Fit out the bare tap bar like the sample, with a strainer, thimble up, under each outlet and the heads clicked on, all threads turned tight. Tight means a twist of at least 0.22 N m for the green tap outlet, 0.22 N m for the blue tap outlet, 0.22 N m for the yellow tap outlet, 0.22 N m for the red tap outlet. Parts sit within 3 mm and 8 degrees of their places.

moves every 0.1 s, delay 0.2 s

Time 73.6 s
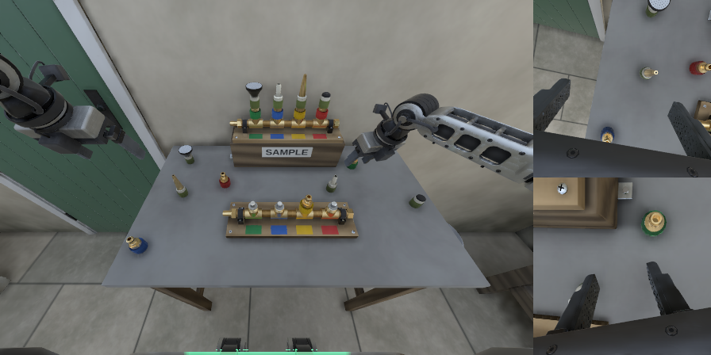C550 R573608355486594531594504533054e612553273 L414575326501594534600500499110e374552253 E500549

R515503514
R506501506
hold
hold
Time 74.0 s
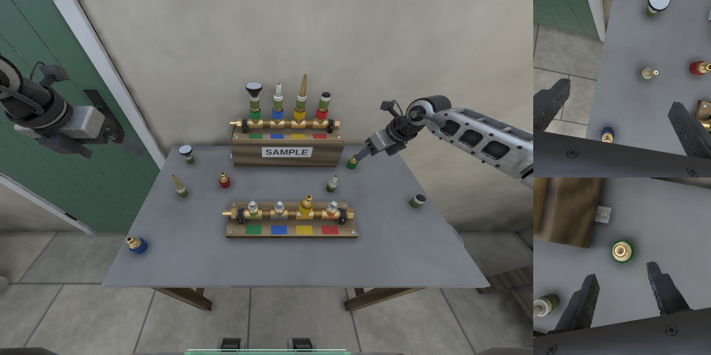C550 R581610362484593534591501541054e611554274 L414575326501594534600500499110e374552253 E500549

hold
R498512504
R496524509
R494531511
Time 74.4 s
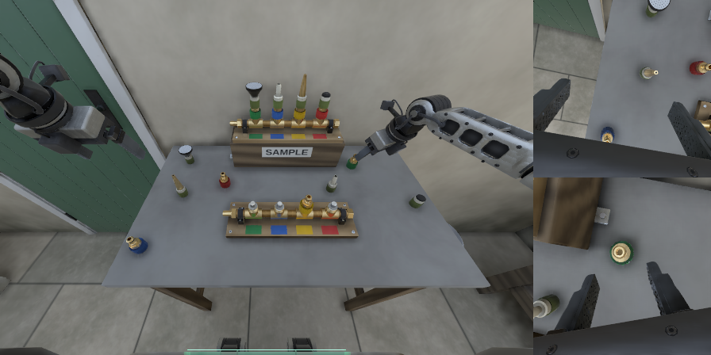C550 R581611362484593534591500541054e610554275 L414575326501594534600500499110e374552254 E500549

R495531512500500499500
R496526510
R497518507
R498509503
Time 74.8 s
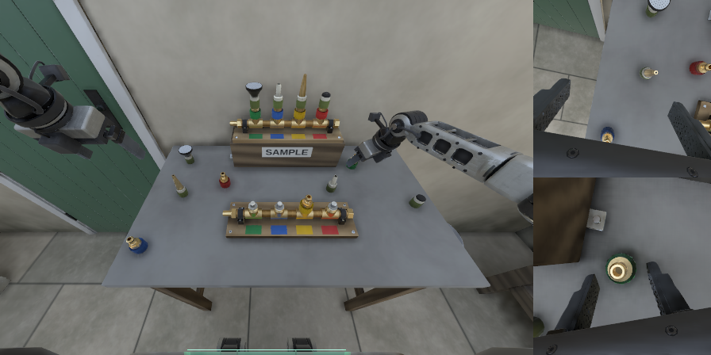C550 R579624367485593534591500541054e603560280 L414575326501594534600500499110e374552253 E500549

hold
hold
R500500500500500500460
R500500500500500500460
R500500500500500500460
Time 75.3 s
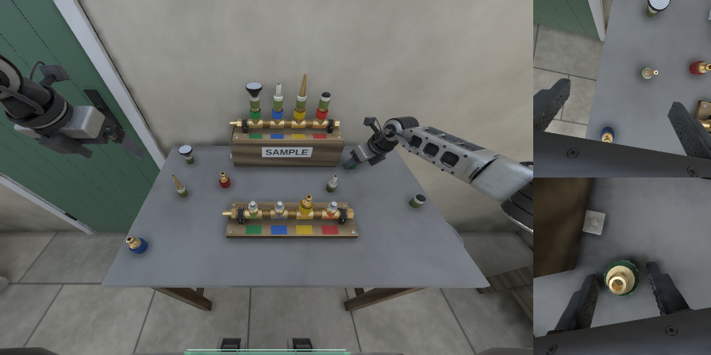C550 R578627368485593534591500541054e602561280 L414575326501594534600500499110e374552254 E500549

R500500500500500500490
R500497500500500500490
R500486500500500500490
R500471501
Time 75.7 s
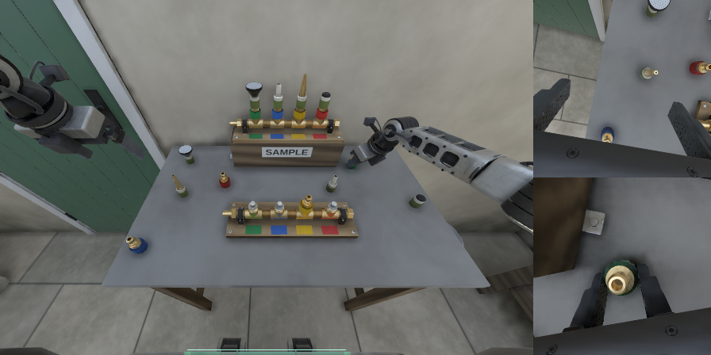C550 R578626368485593534591500541034e602561280 L414575326501594534600500499110e374552253 E500549

R500458500
R500450500
R500446499
R498446498
